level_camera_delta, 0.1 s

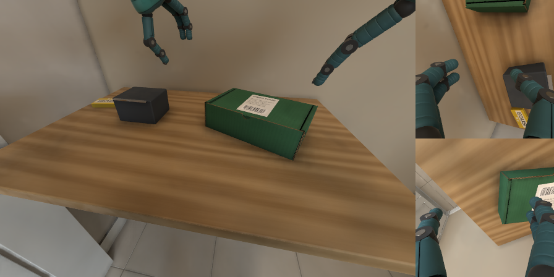R 246 69 229, 4 98 19, -79 -9 60, 126, tips 0 -75 145, 12 74 146, -12 73 146. L -85 38 475, 29 87 41, -50 50 -70, 79, tips 0 48 146, 12 -47 147, -12 -47 147. Base. Head 12 35. Camera 239, 0 57 82, 100 0 0

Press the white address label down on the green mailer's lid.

R500500500500500500499t500500500i500499499m500500500 L500500500500500500501t500500500i500500500m500500500 B500500500 E500500
